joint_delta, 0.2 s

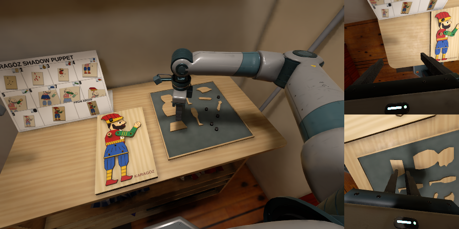R joints 80 39 -87 110 81 -89 3, 564 -176 72, 1 1 -100, 92 -39 0, 25. L joints 104 65 -83 107 -78 107 -135, 529 410 296, 0 0 -100, 0 -100 0, 128. Torso joints 631. Base. Head -16 49. Camera 131 -20 603, 63 -18 -75, -28 -96 0

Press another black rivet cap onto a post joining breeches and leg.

R491598506550501501503500 L500500500500500500500500 B500500500
